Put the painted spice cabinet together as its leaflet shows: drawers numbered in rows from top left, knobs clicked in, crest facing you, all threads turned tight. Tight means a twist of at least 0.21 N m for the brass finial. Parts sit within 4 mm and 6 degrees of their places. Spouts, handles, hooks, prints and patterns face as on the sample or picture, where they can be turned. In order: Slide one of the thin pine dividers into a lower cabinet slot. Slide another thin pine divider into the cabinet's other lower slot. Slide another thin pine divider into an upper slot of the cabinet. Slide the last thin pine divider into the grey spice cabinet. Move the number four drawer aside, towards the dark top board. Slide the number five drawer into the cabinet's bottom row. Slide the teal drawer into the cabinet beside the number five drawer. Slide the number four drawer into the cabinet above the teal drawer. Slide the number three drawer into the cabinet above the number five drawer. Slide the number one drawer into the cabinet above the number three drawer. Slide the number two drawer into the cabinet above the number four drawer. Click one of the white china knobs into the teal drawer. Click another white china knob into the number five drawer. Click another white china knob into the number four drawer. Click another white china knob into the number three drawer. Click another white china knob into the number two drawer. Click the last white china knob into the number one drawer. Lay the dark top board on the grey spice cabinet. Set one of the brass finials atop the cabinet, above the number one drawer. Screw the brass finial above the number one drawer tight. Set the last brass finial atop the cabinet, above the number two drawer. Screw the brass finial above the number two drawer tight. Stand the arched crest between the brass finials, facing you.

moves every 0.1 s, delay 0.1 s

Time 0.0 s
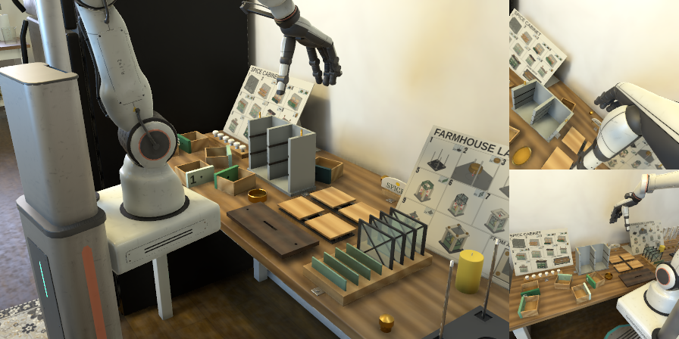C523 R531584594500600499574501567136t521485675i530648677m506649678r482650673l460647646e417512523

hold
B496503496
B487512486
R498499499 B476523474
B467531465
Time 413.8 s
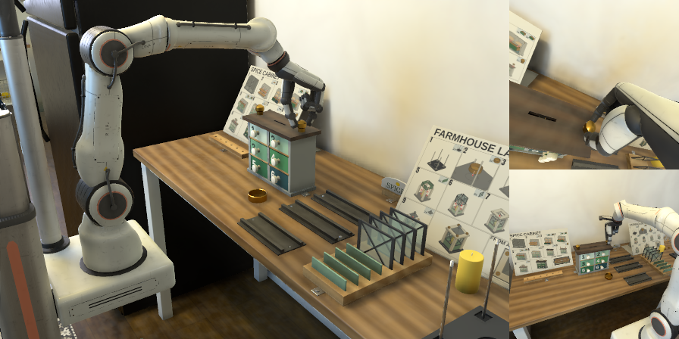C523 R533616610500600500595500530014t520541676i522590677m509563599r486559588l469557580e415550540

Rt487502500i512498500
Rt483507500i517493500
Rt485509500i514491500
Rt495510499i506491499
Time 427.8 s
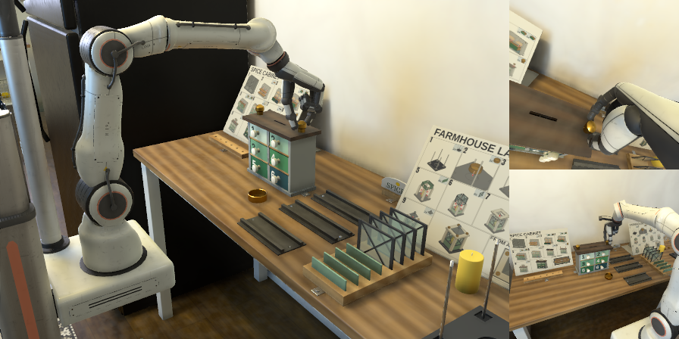C523 R533616610500600500595500530013t507542677i536589678m509563599r486559588l469557580e415550540

Rt506512499i496488498
Rt511513498i493486496
Rt512508500i494490497
Rt512507499
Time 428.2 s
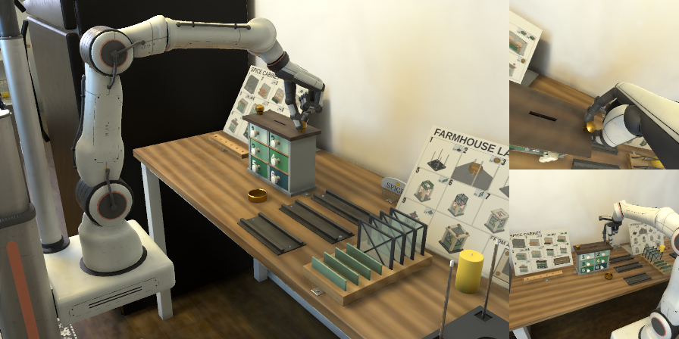C523 R533616610500600500595500530000t503552676i539581677m509563599r486559588l469557580e415550540

Rt513507499i494491496
Rt514508498i493491496
Rt514509497i492490495
Rt515510496i492489495
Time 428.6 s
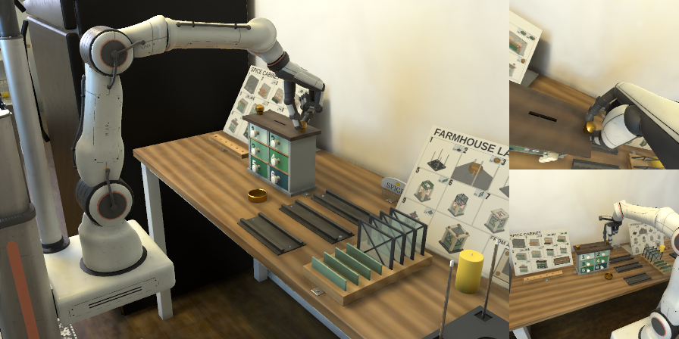C523 R533616610500600500595500530004t507549677i535584678m509563599r486559588l469557580e415550540

Rt514512496i493488495
Rt513514496i494487495
Rt511515495
Rt504499500i497501500
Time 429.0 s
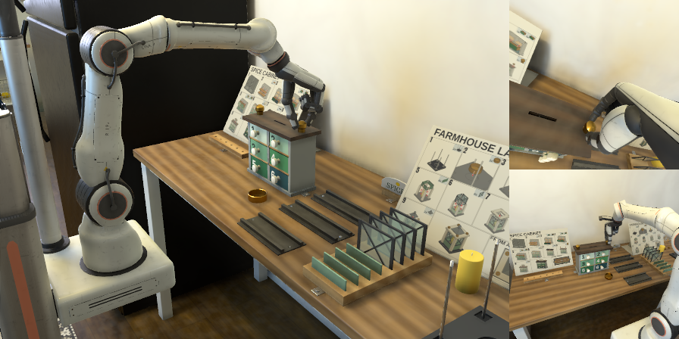C523 R533616610500600500595500530010t516544677i526588678m509563599r486559588l469557580e415550540

Rt501496500i499503500
R499499500t500495500i500504500
Rt496497499i504503499
Rt489501500i511499500
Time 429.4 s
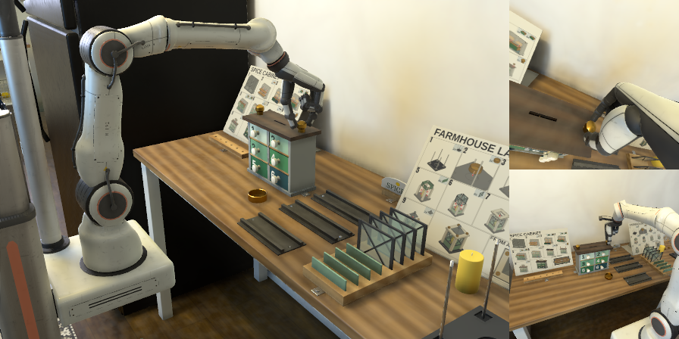C523 R533616610500600500595500530016t520540677i522591677m509563599r486559588l469557580e415550540

Rt483506500i515495500
Rt484510500i515491500
Rt492510499i507491499
Rt503512499i499489498
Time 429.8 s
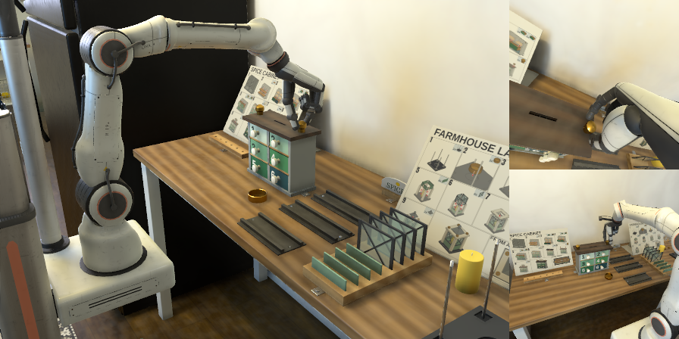C523 R533616610500600500595500530010t503544677i539587677m509563599r486559588l469557580e415550540

Rt510513499i493487497
Rt511513498i493487496
Rt512508500i494490497
Rt513507499i495491496
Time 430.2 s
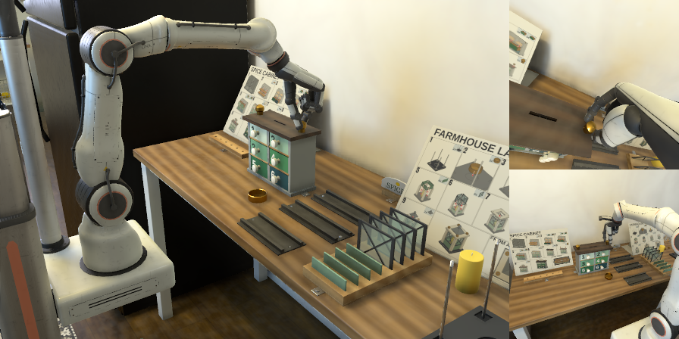C523 R533616610500600500595500530000t504552676i538581677m509563599r486559588l469557580e415550540

Rt514507498i494491496
Rt514508497i493490495
Rt514510496i492490495
Rt514511496i492489495
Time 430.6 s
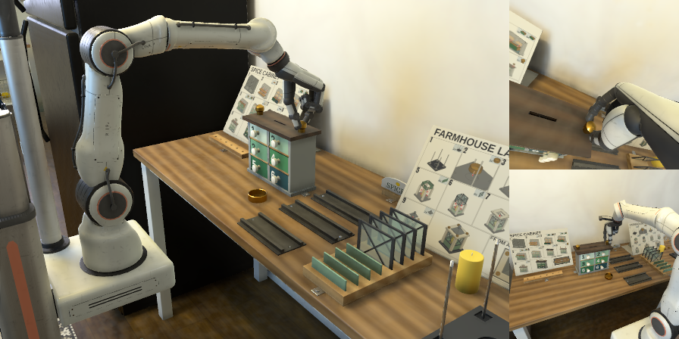C523 R533616610500600500595500530004t508549677i535584678m509563599r486559588l469557580e415550540

Rt514513496i493488495
Rt512514496i495487496
Rt510515496
Rt502498500i498502500
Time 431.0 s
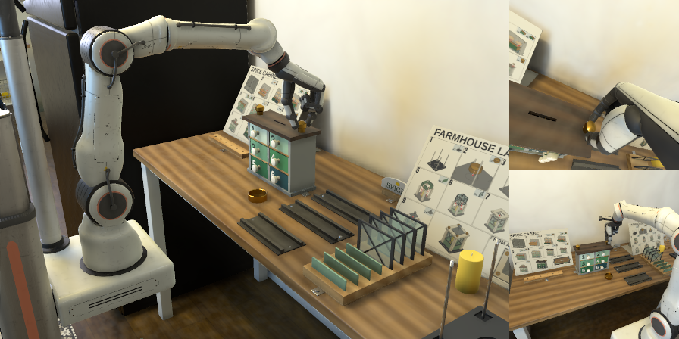C523 R533616610500600500595500530011t519544677i523588677m509563599r486559588l469557580e415550540

Rt501495500i500505500
Rt498496500i502504500
Rt491499500i508501500
Rt484504500i514496500
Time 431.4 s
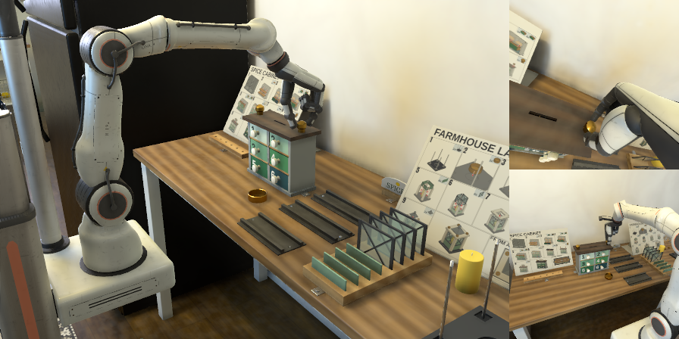C523 R533616610500600500595500530017t521540677i523592677m509563599r486559588l469557580e415550540

Rt483508500i516492500
Rt489510499i511491499
Rt499511499i502490499
Rt508513499i495488497
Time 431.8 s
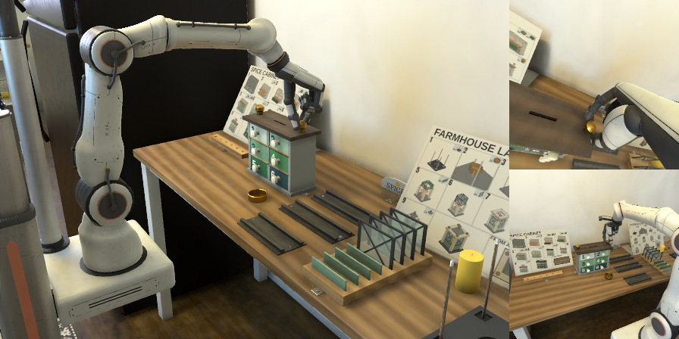C523 R533616610500600500595500530006t502547677i540585677m509563599r486559588l469557580e415550540

Rt512513498i493486496
Rt512508500i494490497
Rt512507499
Rt513507499i494491496
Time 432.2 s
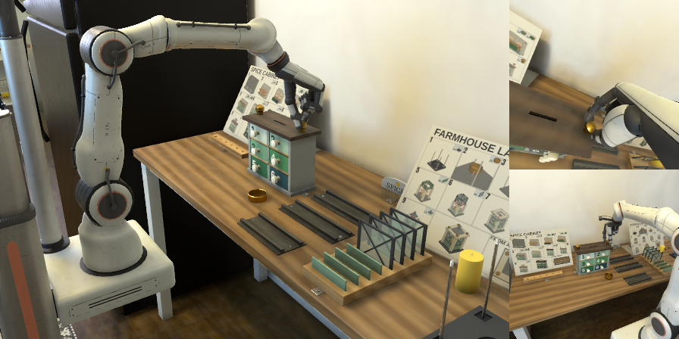C523 R533616610500600500595500530000t504553676i539580677m509563599r486559588l469557580e415550540

Rt513508497i493491495
Rt514509497i492490495
Rt514510496i492489495
Rt514512496i493488495
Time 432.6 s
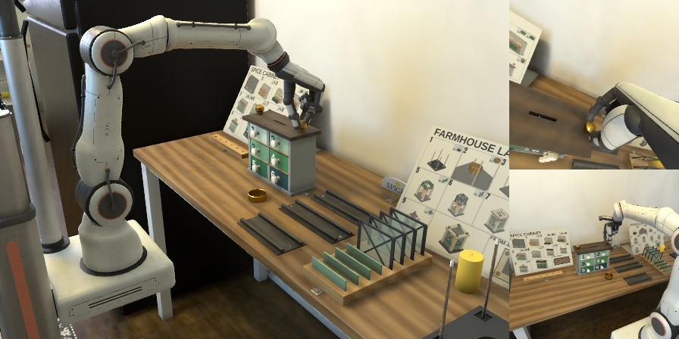C523 R533616610500600500595500530006t510547677i533585678m509563599r486559588l469557580e415550540

Rt513514495i494487495
hold
Rt503499500i497501500
Rt501496500i499504500
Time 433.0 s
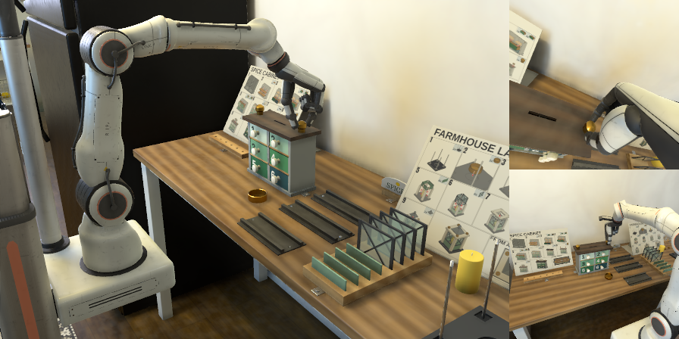C523 R533617610500600500595500530011t519544676i524588677m509563599r486559588l469557580e415550540

Rt500496500i500505500
Rt495498500i505502500
Rt487502500i512498500
Rt483507500i516493500
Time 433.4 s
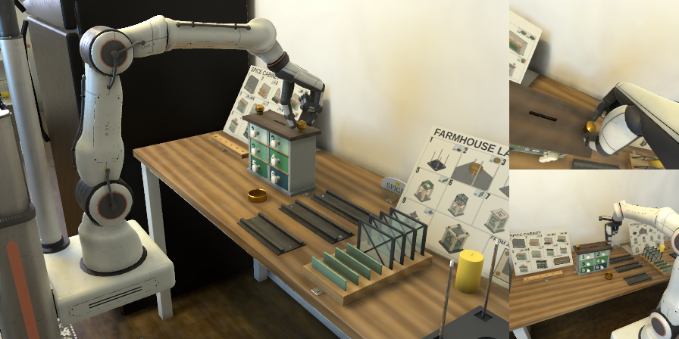C523 R533616610500600500595500530017t519540676i524593677m509563599r486559588l469557580e415550540

Rt485509500i514491500
Rt495510499i506491499
Rt504512499i497489498
Rt511514498i493487496
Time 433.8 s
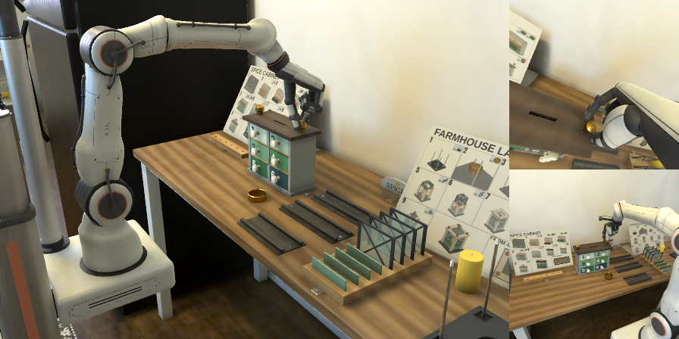C523 R533616610500600500595500530004t501548677i541583677m509563599r486559588l469557580e415550540

Rt513508500
Ri494490496
Rt513507499i494491496
Rt513508498i493491496
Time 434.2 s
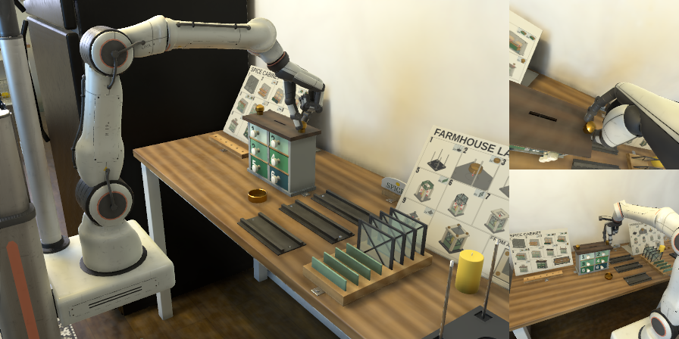C523 R533616610500600500595500530000t505551677i538581677m509563599r486559588l469557580e415550540

Rt514509497i492490495
Rt515510496i492489495
Rt515512496i493488495
Rt513513495i494487495
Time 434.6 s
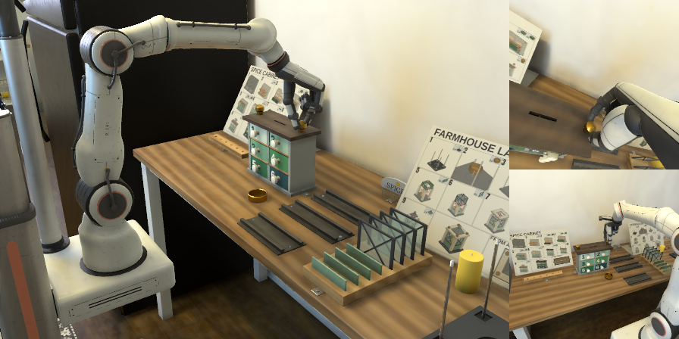C523 R533616610500600500595500530008t512546677i530586678m509563599r486559588l469557580e415550540

Rt511515495
Rt504500500i497501500
Rt502497500i499503500
Rt501496500i499505500
